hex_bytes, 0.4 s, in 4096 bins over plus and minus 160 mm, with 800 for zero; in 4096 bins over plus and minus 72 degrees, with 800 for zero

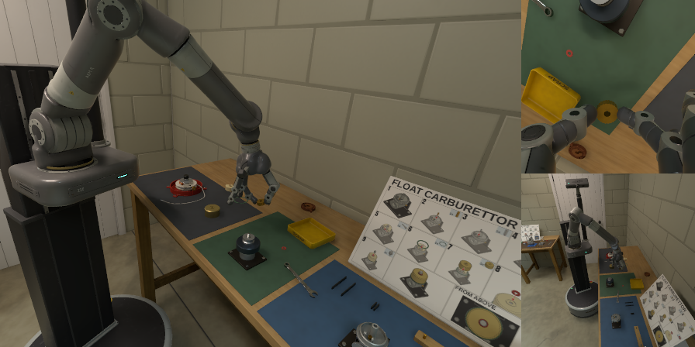R 33 425 833, 24 97 4, -90 20 39, 24, tips 0 -26 176, 30 103 173, 0 22 178, -30 95 176. Base. Camera 1418, 3 37 93, 100 -8 0

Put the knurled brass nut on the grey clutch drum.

C847187AD6E289D77BEFE800800800800800800800800800800800800800800800
